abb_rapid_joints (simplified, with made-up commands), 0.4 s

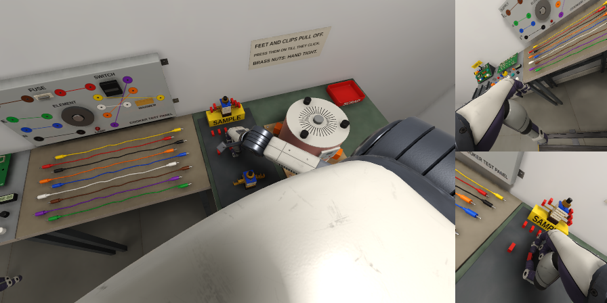R joints -11 32 -15 105 6 -52 48, 447 -287 804, 4 14 -99, 95 -30 0, 6, tips 18 32 106, 20 61 108, 7 45 63, -10 42 56, -22 41 51. L joints 45 97 -99 133 -2 -36 90, 319 380 932, 0 0 -100, -100 0 0, 96, tips 15 12 123, 21 -106 124, 4 -106 125, -13 -107 122, -28 -104 102. Torso joints 831. Base. Head -34 60. Camera 105 -37 1525, 41 -28 -87, -56 -83 0
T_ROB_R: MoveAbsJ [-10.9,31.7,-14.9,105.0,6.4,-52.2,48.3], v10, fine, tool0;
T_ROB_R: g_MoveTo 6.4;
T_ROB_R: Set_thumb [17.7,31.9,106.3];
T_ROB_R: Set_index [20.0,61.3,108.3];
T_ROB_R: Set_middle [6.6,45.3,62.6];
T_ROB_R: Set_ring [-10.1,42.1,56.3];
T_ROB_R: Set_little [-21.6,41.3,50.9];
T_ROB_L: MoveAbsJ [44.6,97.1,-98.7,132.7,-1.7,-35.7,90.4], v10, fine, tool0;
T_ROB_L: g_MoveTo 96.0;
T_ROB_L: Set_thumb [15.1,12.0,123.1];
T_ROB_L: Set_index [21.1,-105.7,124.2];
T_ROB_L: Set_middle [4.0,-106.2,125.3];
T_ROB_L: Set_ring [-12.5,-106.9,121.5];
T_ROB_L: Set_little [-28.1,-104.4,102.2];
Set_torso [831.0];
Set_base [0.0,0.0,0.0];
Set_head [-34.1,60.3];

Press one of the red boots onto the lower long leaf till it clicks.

T_ROB_R: MoveAbsJ [-13.8,42.8,-19.7,95.4,43.5,-16.7,43.8], v150, fine, tool0;
T_ROB_R: g_MoveTo 0.0;
T_ROB_R: Set_thumb [18.7,45.1,99.8];
T_ROB_R: Set_index [20.9,47.6,100.6];
T_ROB_R: Set_middle [6.6,45.4,62.4];
T_ROB_R: Set_ring [-10.6,41.8,56.7];
T_ROB_R: Set_little [-21.2,41.3,50.9];
T_ROB_L: MoveAbsJ [44.6,97.0,-98.6,132.5,-1.5,-35.6,90.2], v10, fine, tool0;
Set_base [-0.1,-0.1,0.0];
Set_head [-34.2,60.2];
